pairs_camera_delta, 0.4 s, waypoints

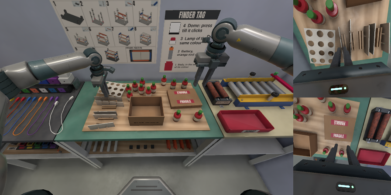R 288 -76 609, 0 67 74, 100 -1 1, 38. L -261 -22 736, 0 67 74, -1 74 -67, 12. Base. Head 0 48. Camera 613, 0 -67 -74

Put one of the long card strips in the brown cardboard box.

R: position x=+0 y=+0 z=+0 | L: position x=+0 y=+21 z=+25 | base forward=+0 left=+0 turn_left=+0.0
